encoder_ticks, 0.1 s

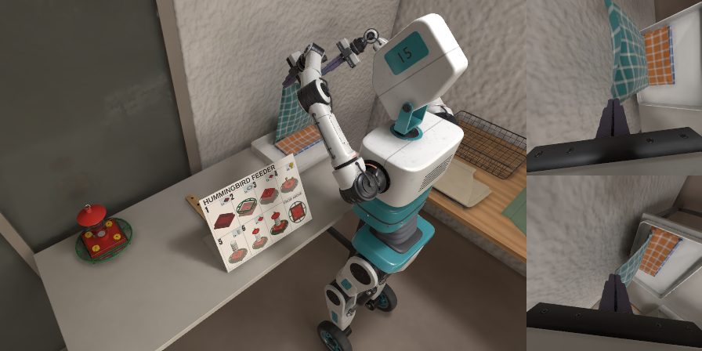R joints 94 49 -66 66 -75 74 -83, 661 -269 360, 50 55 -67, -81 1 -59, 2. L joints 130 -2 -121 59 -69 60 -35, 663 -28 381, 63 -8 -77, -77 1 -63, 2. Torso joints 400. Base. Camera -314 923 1120, 56 -46 -69, -64 -77 0
3117,2607,1297,2799,1197,2893,1108,2,3526,2022,670,2721,1261,2732,1647,2,400,0,0,2048

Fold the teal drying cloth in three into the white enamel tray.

3120,2610,1293,2804,1204,2920,1128,0,3530,2029,674,2741,1268,2740,1656,0,400,0,0,2048
